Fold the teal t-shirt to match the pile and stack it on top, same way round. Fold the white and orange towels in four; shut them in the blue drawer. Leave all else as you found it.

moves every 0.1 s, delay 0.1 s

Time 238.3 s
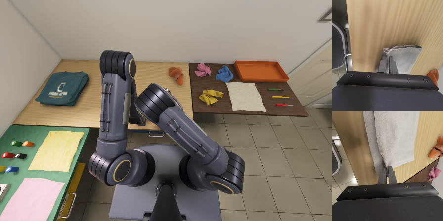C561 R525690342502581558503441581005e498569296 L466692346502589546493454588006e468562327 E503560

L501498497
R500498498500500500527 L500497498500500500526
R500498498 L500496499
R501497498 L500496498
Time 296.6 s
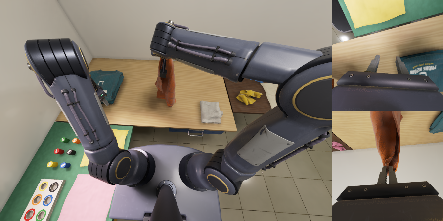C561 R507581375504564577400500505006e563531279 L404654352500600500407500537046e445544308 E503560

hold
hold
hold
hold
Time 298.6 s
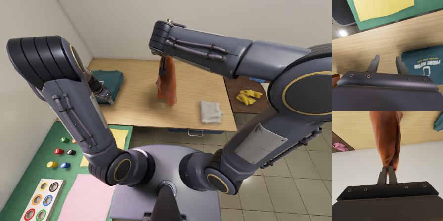C561 R508582378508564576401500510006e561531281 L415651353502599511407498537046e446538300 E503560

R506501511501506500500 L539488504512499496500
R505501511500506500500 L538488504511499496500
R505501511500505500500 L537488504511498497500e502491478
R506501511500505500500 L536489503512498497500e501493479
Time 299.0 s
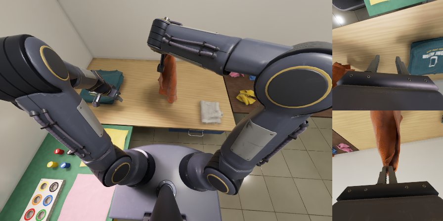C561 R510583384515564575402500520006e556533286 L433645355508595529406497534046e447532286 E503560

R506501511500506500500 L534489503512499497500e498495481
R505501511501506500500 L533489504512499496500
R505501511501506500500 L532490504511499496500
R506501510500506500500 L531490504511499497500
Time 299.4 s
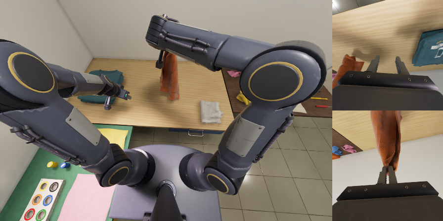C561 R512583389521564574404500526006e553534289 L445642357510590543405496532046e446530280 E503560

R506501510500506501500 L530491504512499497500
R505501511501505500500 L529491505511499497500
R505501511501505500500 L527491504510499496500
R505501511500506500500 L527491505509499497500
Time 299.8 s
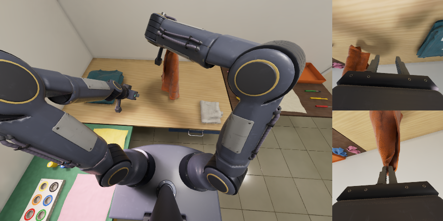C561 R514584394527564572406500535006e549537293 L459638360513580558404495529046e442530277 E503560

R506501511500506500500 L526491504509498497500
R505501511500506500500 L527492505509498497500
R506501510501506500500 L526492504509499496497
R506501511501506500500 L525492505509499496500
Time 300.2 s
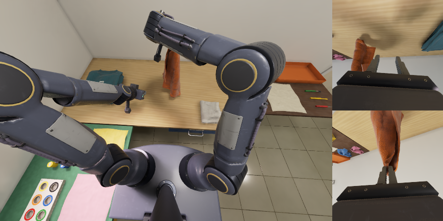C561 R516585398532564569409500542006e546539297 L468635362515572567404495526046e441531278 E503560

R506501511500505500500 L525492504509499496500
R505500511500505500500 L524493504509499497500
R505501510500505500500 L523493505509499497500
L522493505509499497500
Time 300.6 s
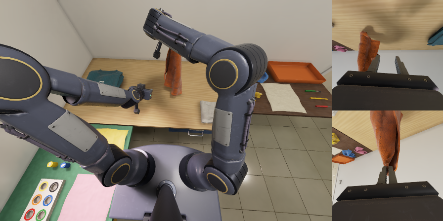C561 R518586404538564567413500549006e542543301 L478633364517562576403497524043e443532283 E503560

R502499501501502500500 L521493505509498497500
L520494505509498497500
L520494506509499497500
L518495506510499497500
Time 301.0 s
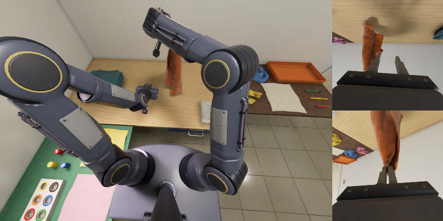C561 R519586405540564566415500552006e541544303 L487630367517552584402498521043e448533289 E503560

L516495505509498497500
L511497502506499498500
hold
hold
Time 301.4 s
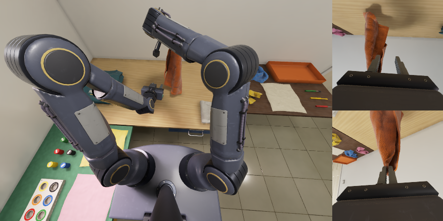C561 R519586405540564566415500552006e541544303 L493629369518541589402500519043e454535294 E503560

hold
hold
hold
L499500500
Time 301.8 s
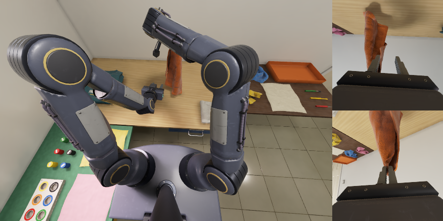C561 R519586405540564566415500552006e541544303 L493629369518540590402500520043e454535295 E503560

hold
hold
hold
hold
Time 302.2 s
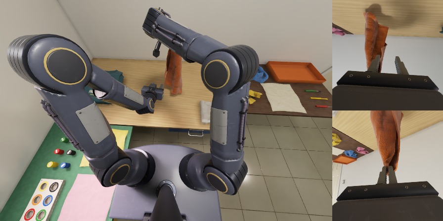C561 R519586405540564566415500552006e541544303 L493629369518541590402500520043e454535295 E503560

hold
hold
hold
hold
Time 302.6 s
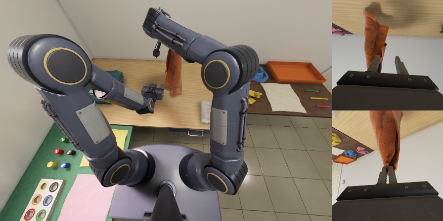C561 R519586405540564566415500552006e541544303 L493629369518541590402500520043e454535295 E503560

hold
hold
hold
hold
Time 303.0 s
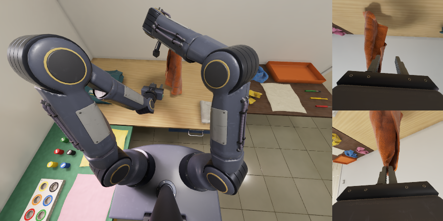C561 R519586405540564566415500552006e541544303 L493629369518541590402500520043e454535295 E503560

hold
hold
hold
hold
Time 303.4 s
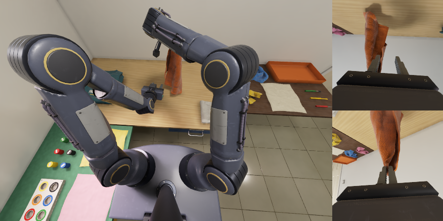C561 R519586405540564566415500552006e541544303 L493629369518541590402500520043e454535295 E503560

L507501506501498499500e506505510
L513502514503497499500
L516504518504497500500
L515503517504497500497
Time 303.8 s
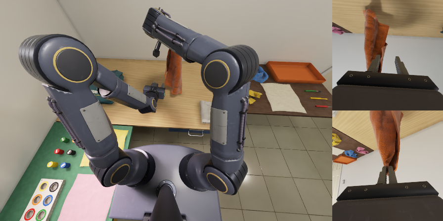C561 R519586405540564566415500552006e541544303 L495629372516539591402500517043e457537299 E503560

L513503517504496499500
L512503518504496499500
L509504518504496499500
L507504518503497500500
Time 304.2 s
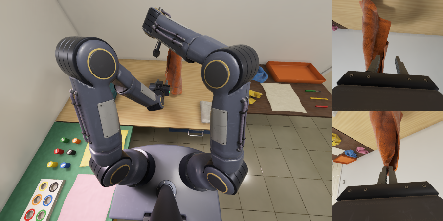C561 R519586405540564566415500552006e541544303 L500631380512534593401500512041e465541305 E503560

L504505519502498500500
L503506522
L502507523
L503507524
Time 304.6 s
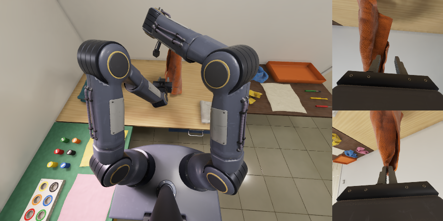C561 R519586405540564566415500552006e541544303 L502634389509531595400500509040e470546311 E503560

L502506523
L502506520
L502505514
L501503509
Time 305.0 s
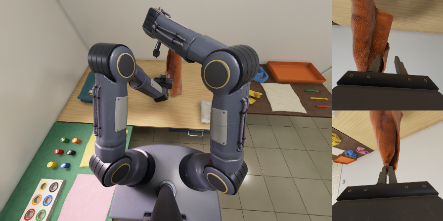C561 R519586405540564566415500552006e541544302 L503637399509531595400500509040e471550316 E503560

L501500504
hold
hold
L500499499500500500460
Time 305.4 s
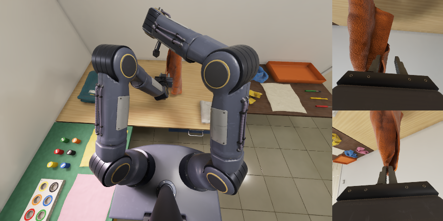C561 R519586405540564566415500552006e541544302 L504638401509531595400500509040e471552317 E503560

hold
hold
hold
hold
hold
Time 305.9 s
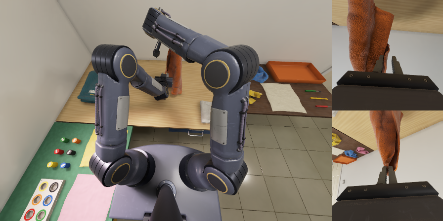C561 R519586405540564566415500552006e541544302 L504638401509531595400500509016e471552317 E503560

hold
hold
R500499499
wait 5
R504500494498495498500 L497496496499503504500
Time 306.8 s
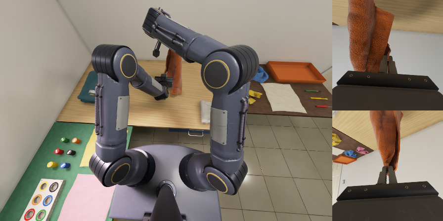C561 R519586405540564566415500552006e541544303 L504638401509531595400500509003e471552317 E503560

R507500490496490496500 L494492494498505507500
R509500487496487494500 L492489492497506509500
R508500488496487494500 L492490492497506509500
R508501488495487494500 L492490492497507509500
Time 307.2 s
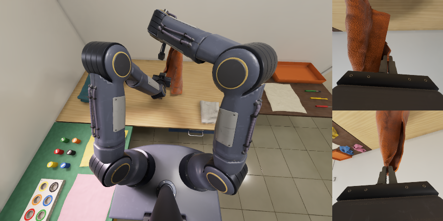C561 R521587402535565568408508539006e546541299 L501635399512535593402491516003e469548314 E503560

R508500488495487494500 L492490492498507510500
R508501487496488495500 L492489492498507510500
R507500488496488495500 L493489492497506509500
R507500488495488494500 L493489492497506509500
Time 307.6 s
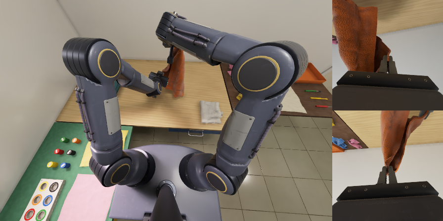C561 R524587397528566569404517522006e554537294 L498631396516540590406479526003e464543308 E503560

R507500488495487494500 L494489491497506509500
R507501488496487495500 L493489491497506509500
R507501487496487494500 L494489491497507510500
R506501487496488494500 L494489491498507509500
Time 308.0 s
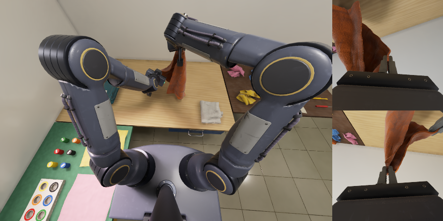C561 R527588393520569570403526503006e561535290 L495627393518546587412468535003e461538301 E503560

R506500487495488494500 L494488491498507509500
R505500488495488495500 L494488490497506509500
R506500487496487494500 L495488490497506510500
R505500487496487494500 L495488490497506509500
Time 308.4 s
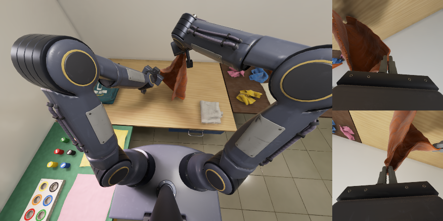C561 R530588388514572568407533484006e566534286 L493622390519552583420459545003e459534293 E503560

R505501487496488494500 L495488490497507509500
R504501488496488494500 L495488490497507510500
R505500487497488493500 L496487490498507510500
R504500487497488492500 L496487489498507510500
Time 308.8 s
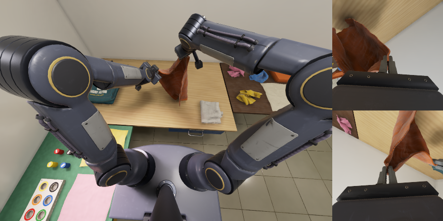C561 R532589383509575566415540466006e571533282 L491618386520558579432451554003e460531285 E503560

R504500487498489492500 L495487489497506510500
R504501487498489492500 L495487489497507511500
R504501487498489492500 L496487489497507511500
R503501487497488492500 L496487488497507510500
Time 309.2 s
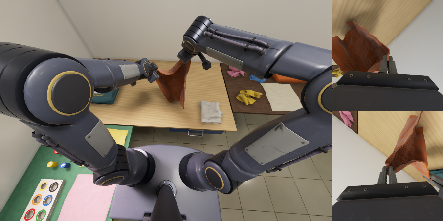C561 R533589378507576565427548451006e575532278 L489612382519564574445444562003e464529277 E503560

R503500487497488492500 L496487488497507510500
R504500487498488492500 L496487488497507510500
R504500487498489492500 L496487487497507510500
R503501486498489492500 L496486487497507510500
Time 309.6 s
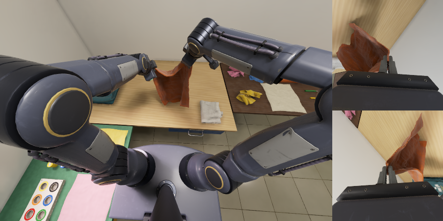C561 R535590374505577563443554438006e578532274 L487607377516570569460440570003e467528269 E503560

R503501486497489491500 L496486487497507510500
R503500486497488491500 L496485487497507510500
R502500487497488492500 L497486487497507510500e504500486
R502500487498488492500 L497485487497507510500e504500487
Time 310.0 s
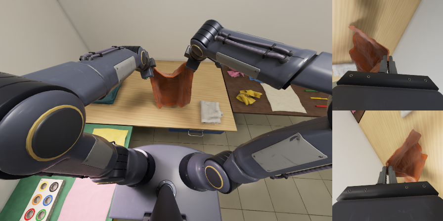C561 R536590368504579561461557428006e580532271 L486602372513575565476439575003e467528263 E503560

R502501486498489492500 L497486486497507511500e501500487
R502501486498489492500 L497485486497507510500e498500488
R502500486497488492500 L497485485497507510500e498500489
R502500486497488492500 L498485485497507510500
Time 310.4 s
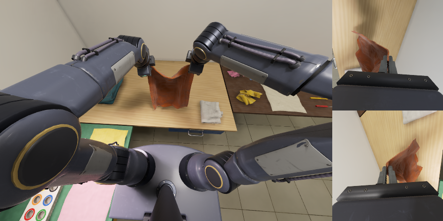C561 R537591363503581558483558420006e582531266 L484595366507580560494440580003e467528256 E503560

R501500487498489492500 L498486486497507510500
R500500491499493495500 L498491491
L499496496
L499499499500500501500
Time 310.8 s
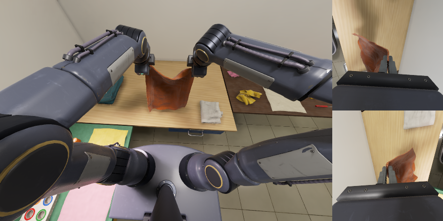C561 R538591359503582557495557418006e583531264 L484591363504582557504443582003e466528254 E503560

hold
hold
hold
hold
